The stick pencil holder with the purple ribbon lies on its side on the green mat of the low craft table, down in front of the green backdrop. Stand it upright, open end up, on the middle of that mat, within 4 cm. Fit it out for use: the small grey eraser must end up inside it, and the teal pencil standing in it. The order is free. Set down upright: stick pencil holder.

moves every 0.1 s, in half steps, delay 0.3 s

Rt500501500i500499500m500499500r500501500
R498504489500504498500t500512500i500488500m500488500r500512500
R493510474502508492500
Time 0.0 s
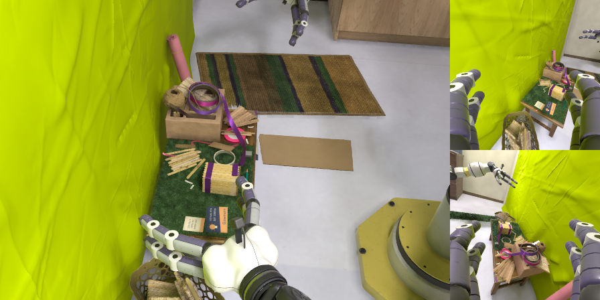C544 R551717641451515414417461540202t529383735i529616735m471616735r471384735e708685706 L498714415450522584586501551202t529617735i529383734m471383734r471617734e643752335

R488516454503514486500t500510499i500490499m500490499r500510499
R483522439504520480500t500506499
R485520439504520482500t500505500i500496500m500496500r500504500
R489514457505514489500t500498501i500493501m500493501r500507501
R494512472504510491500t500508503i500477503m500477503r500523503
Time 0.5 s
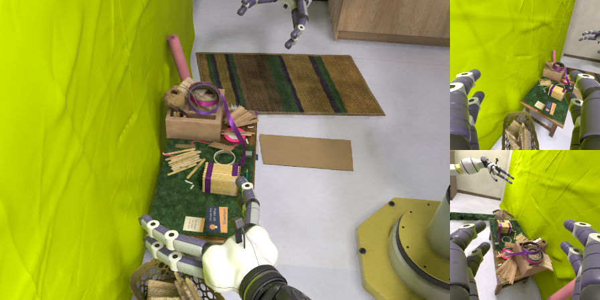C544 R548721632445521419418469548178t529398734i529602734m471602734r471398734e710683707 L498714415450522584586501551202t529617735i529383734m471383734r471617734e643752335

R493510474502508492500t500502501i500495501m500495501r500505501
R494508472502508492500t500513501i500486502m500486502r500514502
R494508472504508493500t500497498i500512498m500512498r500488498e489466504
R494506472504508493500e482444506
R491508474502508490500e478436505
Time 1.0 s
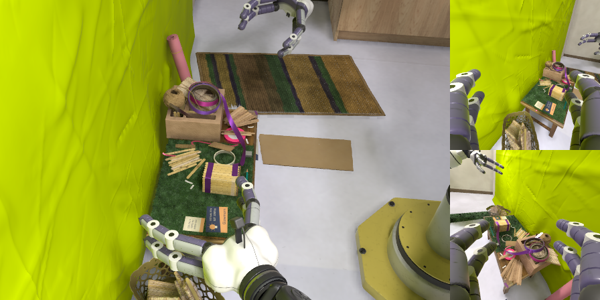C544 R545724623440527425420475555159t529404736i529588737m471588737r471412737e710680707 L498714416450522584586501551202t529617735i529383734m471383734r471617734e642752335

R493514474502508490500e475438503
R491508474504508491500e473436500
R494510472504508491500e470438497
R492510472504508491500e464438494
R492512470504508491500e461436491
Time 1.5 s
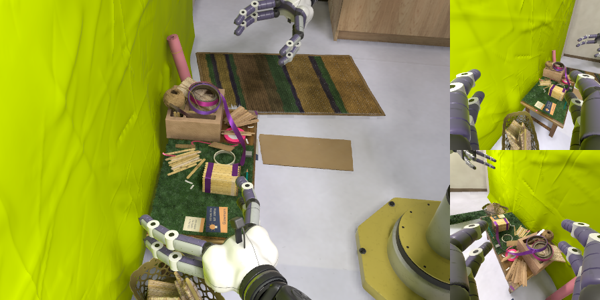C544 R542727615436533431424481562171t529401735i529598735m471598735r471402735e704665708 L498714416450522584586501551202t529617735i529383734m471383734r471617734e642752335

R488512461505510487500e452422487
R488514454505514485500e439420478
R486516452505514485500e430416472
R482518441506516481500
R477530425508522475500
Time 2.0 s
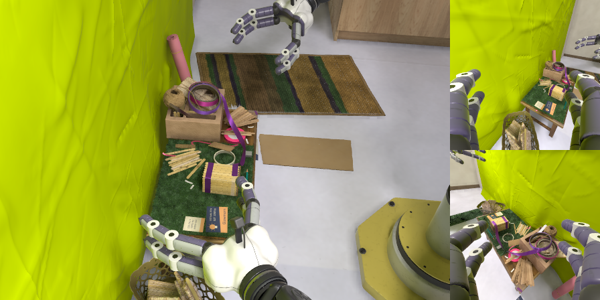C544 R539731606433541439429487569172t529401735i529598735m471598735r471402735e693649705 L498714415450523584586501551202t529617735i529383734m471383734r471617734e643752335

R474526414508526475500e379404426
R474530412508526473500e377416416
R474534412508524471500e382436413
R474532412510524474500e390464414
R475532410510524474500e394490415
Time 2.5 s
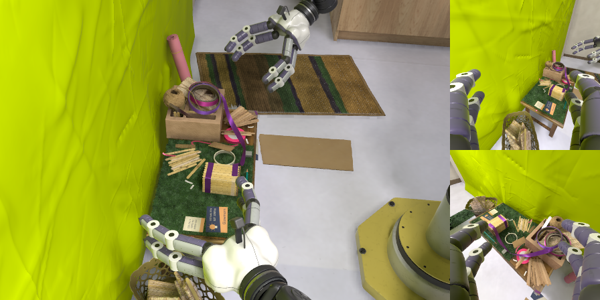C544 R533738589431554453442497581172t529401735i529599735m471599735r471402735e673633696 L498713416450522584586501551202t529617735i529383734m471383734r471617734e643752335

R473536408508524473500e398514416
R473538410508524475500e405544422
R472538412507524477500e412570425
R471536410505526479500e417586422
R472546412505526477500e419576411
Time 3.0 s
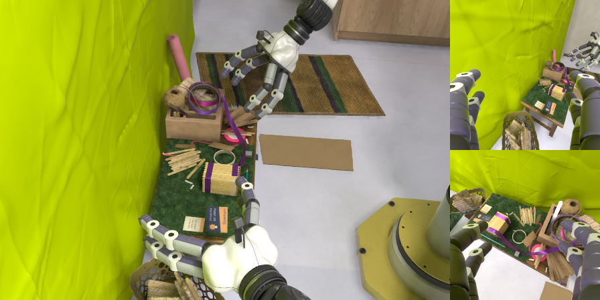C544 R525750565440576475465504594172t529401735i529599735m471599735r471402735e638630670 L498714416450523584586501551202t529617735i529383734m471383734r471617734e642752335

R468544411505526479500e420550390
R467544409505524479500e423532375
R468542413505524479500e432530370
R470542420504524480500e444530373
R472538424504522482500
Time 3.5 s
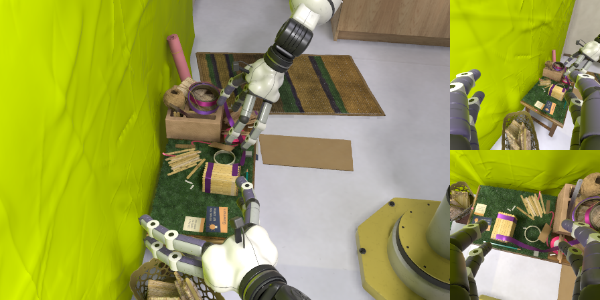C544 R518763542456589492490505599172t529401734i529599735m471599735r471402735e615646642 L498713416450523584586501551202t529617735i529383734m471383734r471617734e642752335

R475532435505518487500
R480526451504514491500
R486520462501510494500
R490510479500506500500
hold
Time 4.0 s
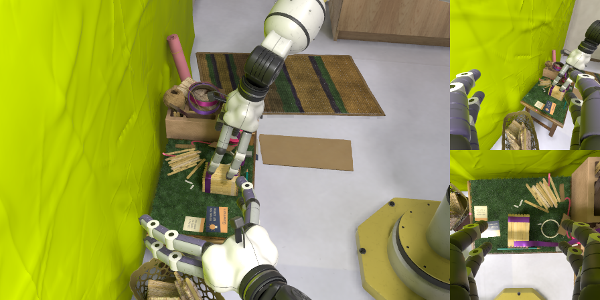C544 R513773524474597502511500599172t529401734i529599735m471599735r471402735e603655611 L498714416450523584586501551202t529617735i529383734m471383734r471617734e642752335

hold
R500500502500498502500
hold
hold
R494514499499500496500t500505500i500498500m500498500r500502500
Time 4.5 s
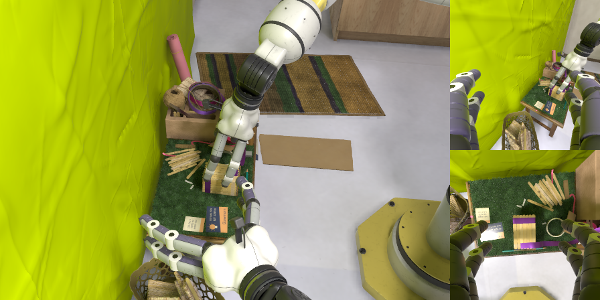C544 R511774522475597504513500599172t529401735i529599735m471599735r471402735e603657607 L498714415450522584586501551202t529617735i529383734m471383734r471617734e643752335

R490530500498500489500t500515500i500488500m500488500r500512500e497524477
R490542500499500485500t500513500
R490540500499500487500i500488500m500488500r500512500
R491538496498500489500t500502500i500488500m500488500r500512500
R492540500498500489500t500502500i500488500m500488500r500512500
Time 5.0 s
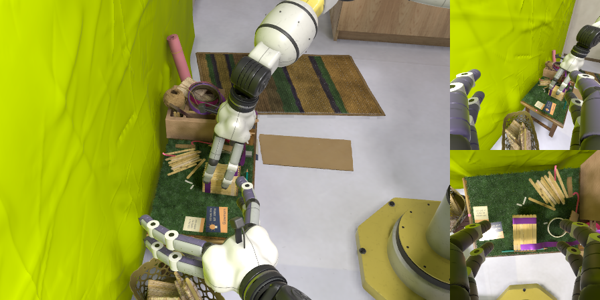C544 R510780522482598503513500599149t529414735i529589735m471589735r471411735e602662602 L498714415450523584586501551202t529617735i529383734m471383734r471617734e643752335

R492540498498498489500t500505500i500488500m500488500r500512500
R492542500500500490500t500508500i500488500m500488500r500512500
R494542499500500492500t500509500i500488500m500488500r500512500
R498542500499500494500t500509500i500488500m500488500r500512500
R496538501501500496500t500509500i500488500m500488500r500512500e503522468
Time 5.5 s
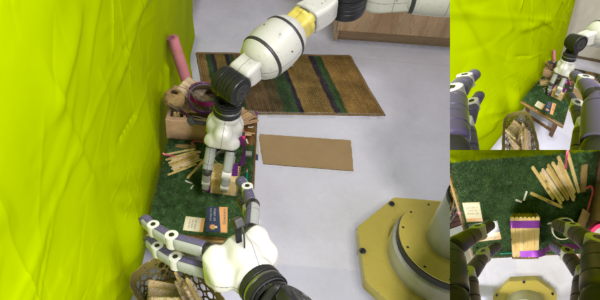C544 R509789521494600500511500599128t529419735i529573735m471573735r471427735e602672594 L498714416450523584586501551202t529617735i529383734m471383734r471617734e643752335

R498532500500500498500t500511500i500488500m500488500r500512500
R498518500502500500500t500512500i500488500m500488500r500512500
Rt500512500i500488500m500488500r500512500
Rt500512500i500490500m500490500r500505500
Rt500512500i500495500m500499500r500501500
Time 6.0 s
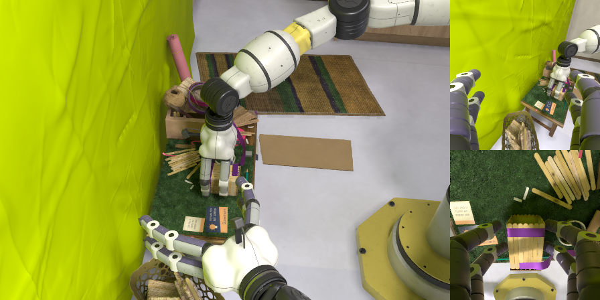C544 R509800521501600499511501599093t529436735i529554735m471554735r471446735e603681583 L498714415450523584586501551202t529617735i529383734m471383734r471617734e642752335

Rt500512500i500501500
Rt500500499i500495499m500495499r500506499
Rt500502499i500486497m500486497r500513498
Rt500506498i500479495m500479495r500517496
Rt500509498i500482496m500482496r500518496
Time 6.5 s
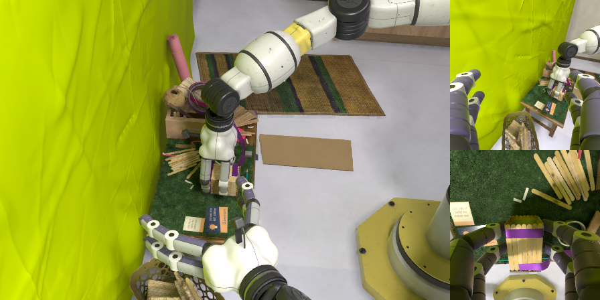C544 R508800521500600500511500599070t530452735i529547735m471548735r471452735e603681583 L498714415450522584586501551202t529617735i529383734m471383734r471617734e643752335

Ri500484496r500519496
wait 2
R498490500501498506500t500509498
R498480500501496515500
R498468502501494525500
R500464502499490531500
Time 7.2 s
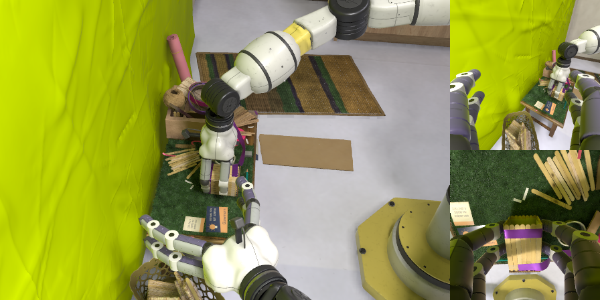C544 R508799521498600500511500599068t529450734i529543734m471545734r471452735e602680585 L498714415450522584586501551202t529617735i529383734m471383734r471617734e643752335

R500462502499488533500
R498464502499488533500e504444566
R496476501495488532500e506456557
R495488503493488531500e510478557
R495496505493488533500e517522571
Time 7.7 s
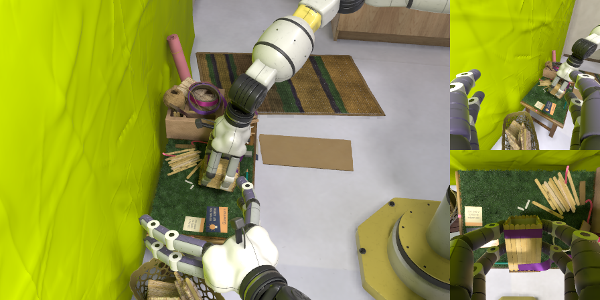C544 R506791521472596501503500600068t529450734i529543734m471545734r471452735e602669602 L498713415450522584586501551202t529617735i529383734m471383734r471617734e643752335

R495502503493488533500e526566579
R493502503490488535500e533590581
R489498502492488537500e544608579
R491502504492486537500e554630573
R489504506492488537500e564638565
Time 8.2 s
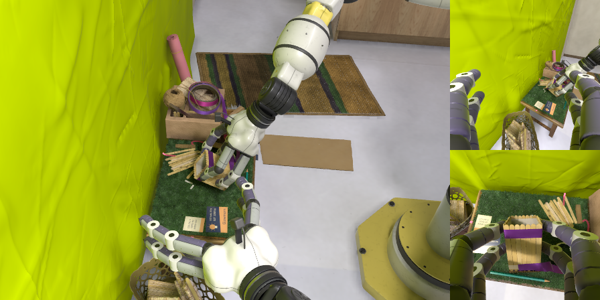C544 R503787521441580491491504599068t529450734i529543734m471545734r471452735e608673622 L498713415450522584586501551202t529617735i529383734m471383734r471617734e643752335

R486502507491488539500e572638555
R489504506491488541500e580640544
R488504508491488543500e587642533
R490506508493490541500e596646521
R490506508493490539500e599640505
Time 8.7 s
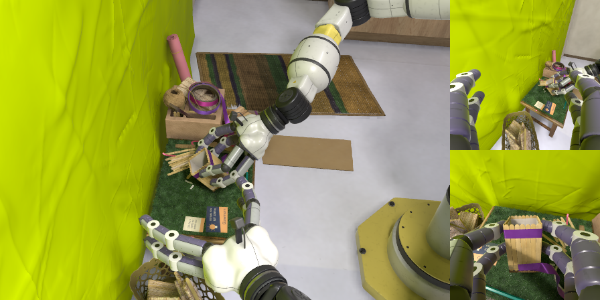C544 R499785521421557478477505597068t529450734i529543734m471545734r471452735e623705637 L498713415450522584586501551202t529617735i529383734m471383734r471617734e643752335

R490506506492490537500e602638492
R492508507493494533500e604634476
R496516507494496529500e603628459
R497514505492498527500e605626439
R498518508492500525500e609624422
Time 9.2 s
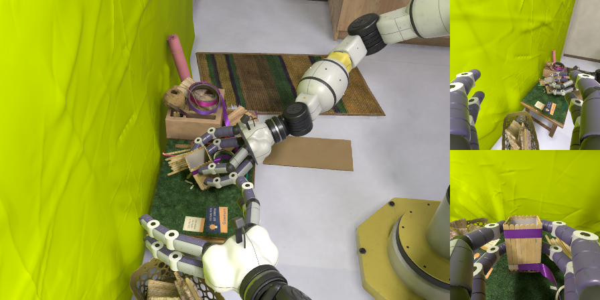C544 R496784521411532468467502594068t529450734i529543734m471545734r471452735e641731639 L498714415450522584586501551202t529617735i529383734m471383734r471617734e643752335

R500522508493502521500e609618405
R501522506494504519500e607610386
R501520504494504517500e609604360
R498514502494504517500
R498512502495506515500
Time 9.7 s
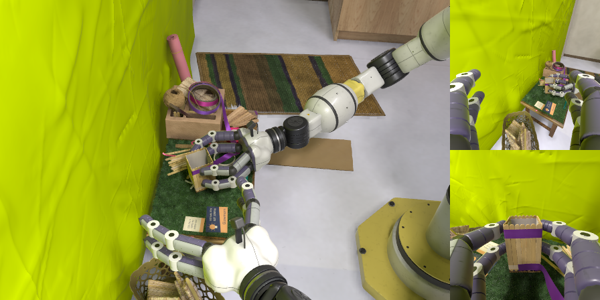C544 R495785521408512463463501593068t529450734i529543734m471545734r471452735e663758626 L498714415450522584586501551202t529617735i529383734m471383734r471617734e643752335

R506528510496508509500
R512532513e567532353
R508522508e537514414
Rt500511498i500482496m500482496r500520496e514504454
hold
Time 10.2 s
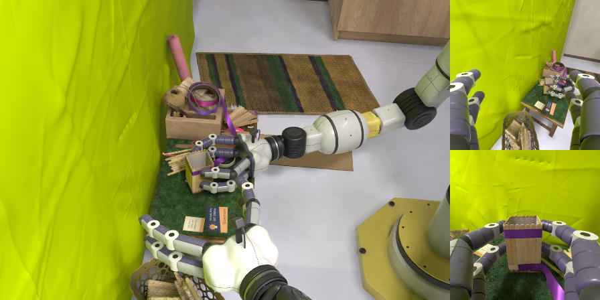C544 R495789521407501462462499593068t529450734i529543734m471545734r471452735e684776591 L498713416450522584586501551202t529617735i529383734m471383734r471617734e643752335

R500504500 L500502500
hold
hold
hold
R500502502
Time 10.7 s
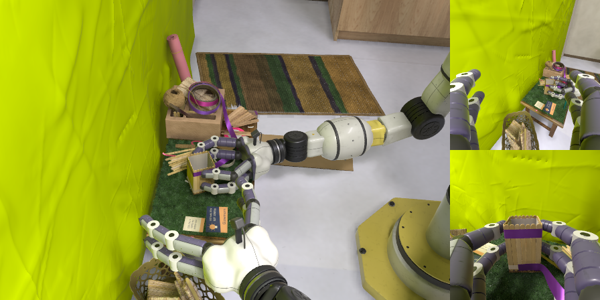C544 R496790522406500465465500594067t529450734i529543734m471544734r471452735e688778580 L498714415450522584586501551202t529617735i529383734m471383734r471617734e643752335

hold
hold
hold
hold
hold
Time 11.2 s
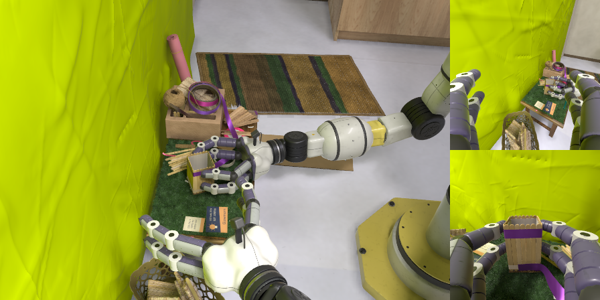C544 R496790522406500465465500594067t529450734i529543734m471544734r471452735e688778580 L498714415450522584586501551202t529617735i529383734m471383734r471617734e643752335

hold
R500502500
R500508500
R500512500
R500510500
R500510498e501500496
R500512500
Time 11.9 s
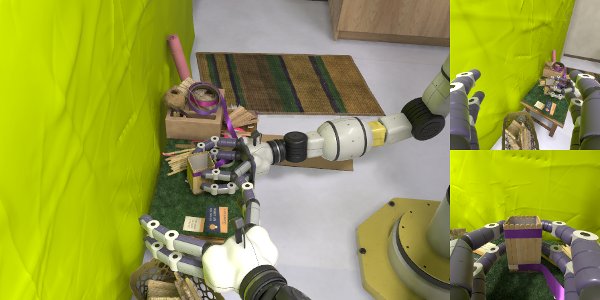C544 R496791522406500465465500594067t529450734i529543734m471544734r471452735e689778579 L498714415450522584586501551202t529617735i529383734m471383734r471617734e643752335

R500500500e500500498
Re502500500
hold
hold
hold
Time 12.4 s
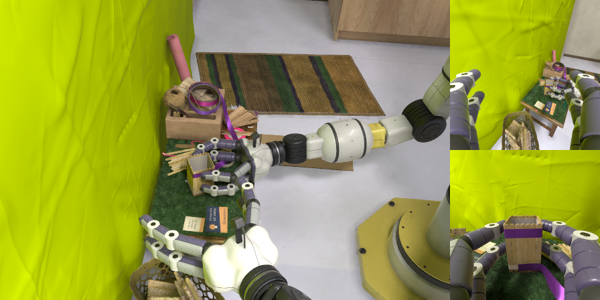C544 R496792522406500465465501594067t530450734i529544734m471544734r471452735e689778577 L498714415450522584586501551202t529617735i529383734m471383734r471617734e643752335

hold
Ri500482496
R502500502t500504499i500492498m500491498r500511498
Rt500492500i500510500m500509500r500495499
Rt500484500i500522500m500521500r500483500
Rt500484500i500523500m500522500r500481500
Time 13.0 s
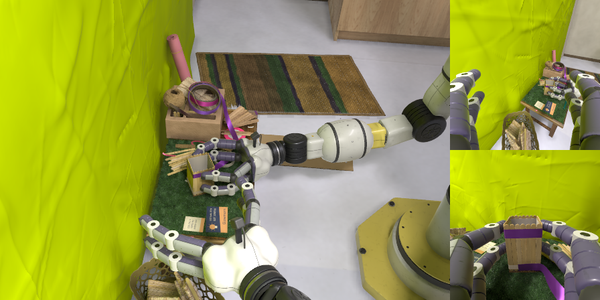C544 R496792522406500465465500594068t530450734i529544734m471545734r471451735e689778577 L498714415450522584586501551202t529617735i529383734m471383734r471617734e643752335

Ri500514500r500486500
Rt500497500m500505500r500495500
hold
R500498500r500501500
R504490501501500496500r500501500
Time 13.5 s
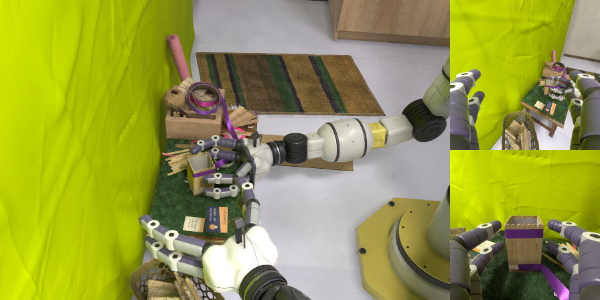C544 R496792522406500465465500594108t530433734i529566735m471567734r471433735e689778577 L498714415450522584586501551202t529617735i529383734m471383734r471617734e643752335

R515486505501500494500
R521486509503498495500e463474660
R524490511504496493500e454460656
R530484515505496489500e450446653
R539484519507496485500e454438645
R543482518508494483500e454432633
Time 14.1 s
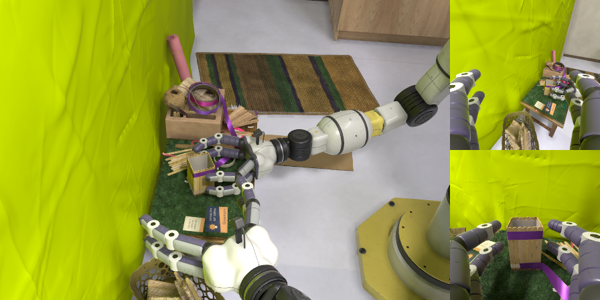C544 R499789523406504467467500594108t530433734i529567735m471567734r471433735e683773607 L498714415450522584586501551202t529617735i529383734m471383734r471617734e643752335

R547478520506496481500e452424625
R553474530508500473500e457422613
R557474537509504467500e472434590
R552482536508506465500e484458554
R541488536506510464500e479468532
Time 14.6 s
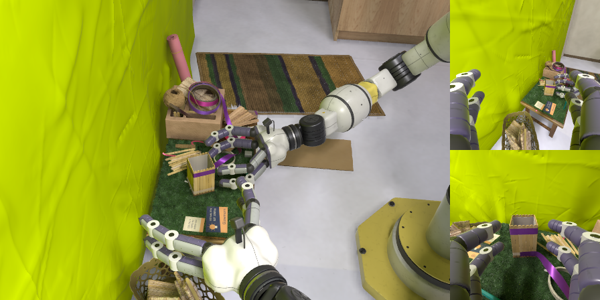C544 R510786527407517468468501595108t530433734i529567735m471567734r471433735e675761633 L498714416450522584586501551202t529617735i529383734m471383734r471617734e643752335

R535492536506514464500e468466526
R535490536506514464500e461464518
R537490539506516464500e461466512
R535490538506516464500
R535490538506516462500
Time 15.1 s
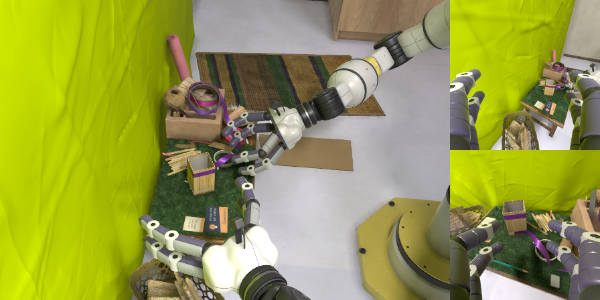C544 R525783540415549480479504598108t530433734i529567735m471567734r471433735e670749649 L498714415450522584586501551202t529617735i529383734m471383734r471617734e643752335

R533492538508516463500
R531490537508516465500e454472488
R530490533507516467500e455474488
R524490530506514471500e460478485
R522494523506512475500e467484484
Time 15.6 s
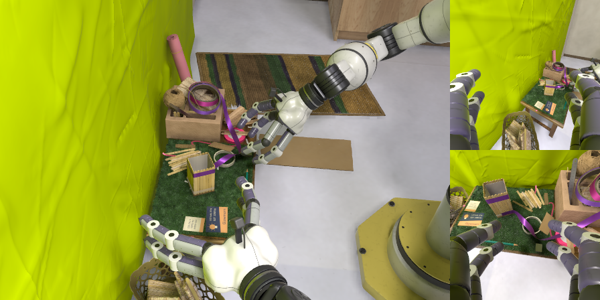C544 R537783551433574493494504600108t530433734i529567735m471567734r471433735e661742650 L498714415450522584586501551202t529617735i529383734m471383734r471617734e643752335

R514494519504510480500
R508496512503506486500
hold
hold
R498498498
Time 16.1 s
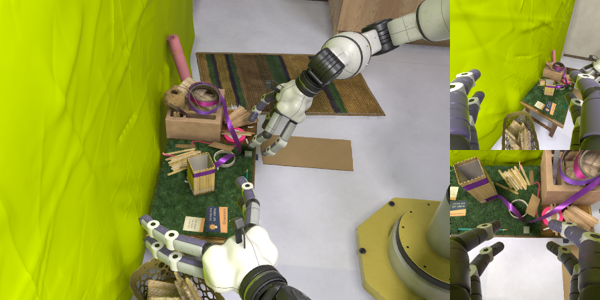C544 R544782558449586501505501600108t530433734i529567735m471567734r471433735e656739649 L498714415450522584586501551202t529617735i529383734m471383734r471617734e643752335

hold
hold
hold
R498498500
hold
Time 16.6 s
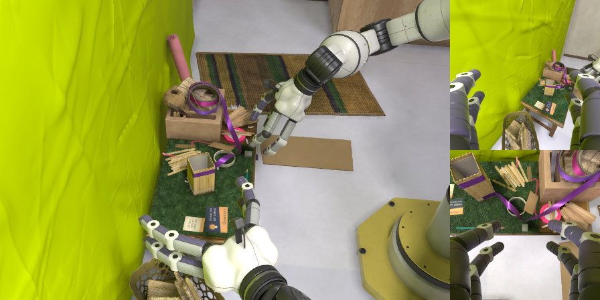C544 R545782559451587503506500600108t530433734i529567735m471567734r471433735e655738648 L498714415450522584586501551202t529617735i529383734m471383734r471617734e643752335

R500498500
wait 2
R498520500499502494500t500504500i500496500m500496500r500503500
R495544497499504485500t500512500i500488500m500488500r500512500
R493566496500504482500t500512500i500488500m500488500r500512500e487508475
R495576497500504484500t500512500i500488500m500488500r500512500e489508475
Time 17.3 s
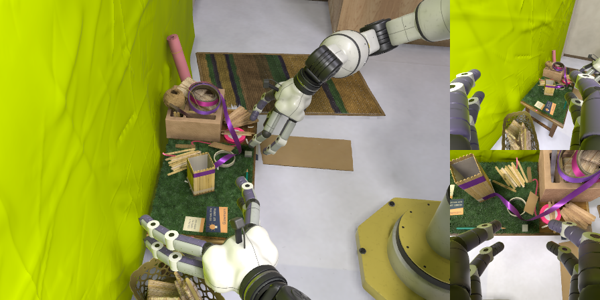C544 R544782559452588503506500600108t530433734i529567735m471567734r471433735e654738647 L498714415450522584586501551202t529617735i529383734m471383734r471617734e643752335

R497574497499504487500t500512500i500488500m500488500r500512500e498514479
R498566498497502493500t500511500i500488500m500488500r500512500e507518485
R500550498498500498500t500512500i500488500m500488500r500513500e511514494
R502536500t500512500i500488500m500488500r500513500
R502518500t500511500i500488500m500488500r500513500
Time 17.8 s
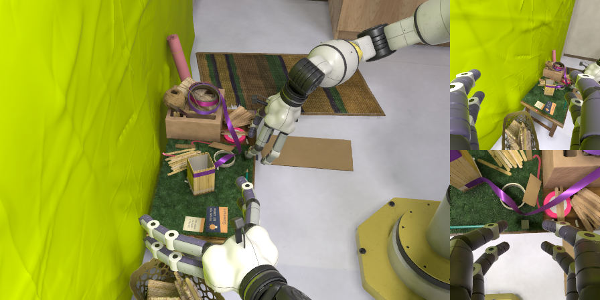C544 R543799558465594504510500600075t530450734i529551735m471551735r471449735e652741641 L498714415450523584586501551202t529617735i529383734m471383734r471617734e643752335

Rt500512500i500488500m500488500r500513500
Rt500511500i500488500m500488500r500513500
R500504498t500511500i500487500m500488500r500513500
Rt500505500i500487500m500490500r500506500
Rt500505500i500494499m500495500r500505499
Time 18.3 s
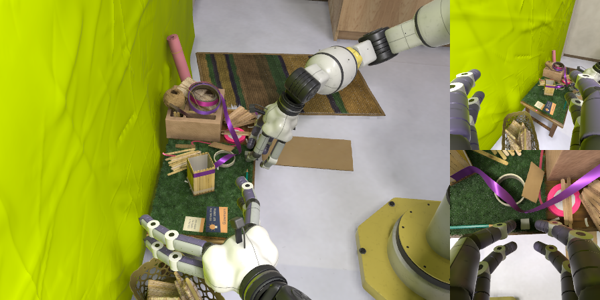C544 R544807558466594504510500599038t530470734i529534735m471532735r471469735e653743640 L498714416450522584586501551202t529617735i529383734m471383734r471617734e643752335

Rt499500500i500498499m500499499r500502499
Rt500503499i500495498m500497498r500505498
Rt500502499
hold
Rr500502500
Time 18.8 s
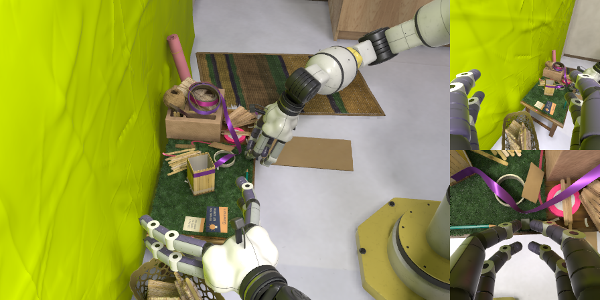C544 R543807558466594504510500600018t529480735i529524735m471519734r471481734e653743640 L498714415450522584586501551202t529617735i529383734m471383734r471617734e643752335

Rm500499500
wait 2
Rt500502499
R500500498t500504499i500493498m500498500r500502499 Lt500494500i500506500m500506500r500494500
R497482495500492498500i500492498m500497500r500503499 Lt500488500i500512500m500512500r500488500
R492460492500484498500m500497499 Lt500489500i500512500m500512500r500488500
R481430492500476498500t500505498r500502499 Lt500492500i500511500m500511500r500489500
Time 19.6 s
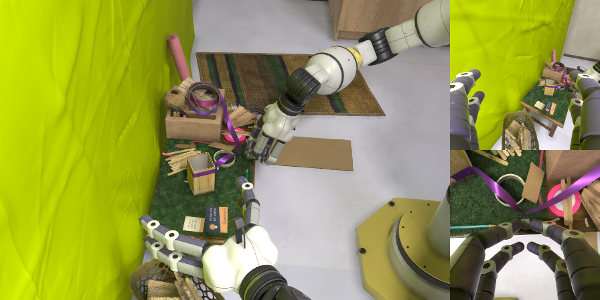C544 R543807558466594504510500600017t529480734i529523735m471516733r471486733e653743640 L498714415450522584586501551202t529617735i529383734m471383734r471617734e643752335

R478414489501468496500t500506498i500493498e460448516 Lt500494500i500511500m500511500r500489500
R474410486501466496500m500499500r500502500e452440514 Lt500495500i500511500m500511500r500489500
R469414483501464496500e450442505 Lt500494500i500511500m500511500r500489500
R462430477501462494500e450448493 Lt500492500i500511500m500511500r500489500
R453444471501462494500e450450483 Lt500492500i500511500m500511500r500489500
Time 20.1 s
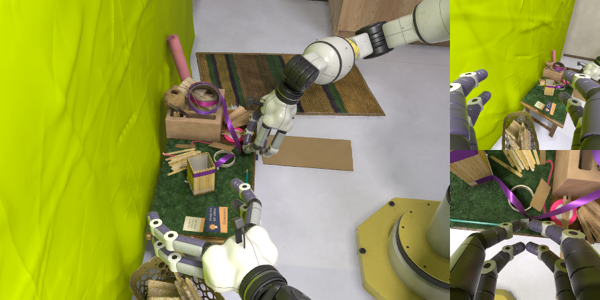C544 R540794556466594498492499600015t529481734i529521735m471513732r471489732e648736642 L498714416450522584586501551174t529601735i529402735m471402735r471598735e643752335

R448464468499464496500e453456473 Lt500492500i500511500m500511500r500489500
R442478465500464498500e454462467 Lt500491500i500511500m500511500r500489500
R440486464500464498500e455464462 Lt500491500i500512500m500512500r500488500
R441488462500464498500e456464458 Lt500491500i500512500m500512500r500488500
R439486462500464500500e457462454 Lt500490500i500512500m500512500r500488500
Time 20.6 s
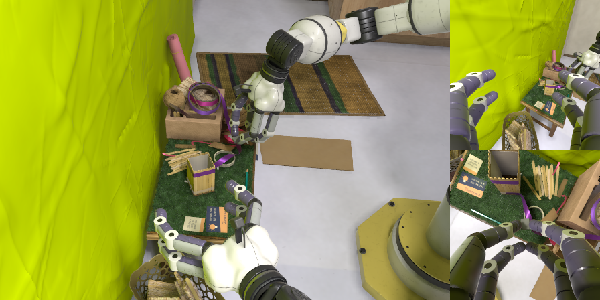C544 R529777549473596489458498591015t529481734i529522735m471513733r471489733e634721640 L498714416450523584586501551144t529589735i529419735m471419735r471581735e643752335

R441488462500464502500 Lt500490500i500512500m500512500r500488500
R439486462500464502500 Lt500490500i500512500m500512500r500488500
R441488462502466502500 Lt500489500i500512500m500512500r500488500
R441490462502466502500 Lt500489499i500512494m500512494r500488494
R448498468502470502500 Lt500488500i500512487m500512487r500488487
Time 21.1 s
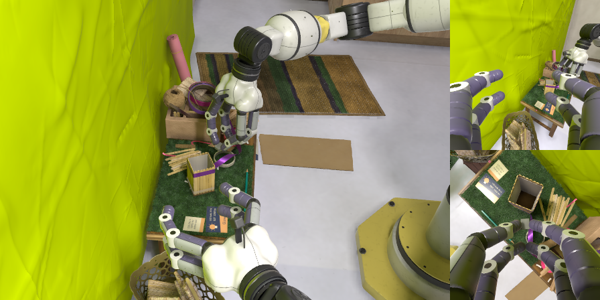C544 R513773538482597481428500570015t529481734i529522735m471513733r471489733e620710626 L498714416450523584586501551110t529573735i529438735m471438735r471562735e642752335

R460520477502478502500 Lt500488500i500513477m500513477r500487477
R473544484503486505500 Lt500488496i500511483m500511483r500489483
R483550492503494507500 Lt500488487i500510491m500510491r500490491
R491536496501498506500 Lt500489483i500510498m500510498r500490498
R496518499 Lt500489482i500506499m500506499r500494499
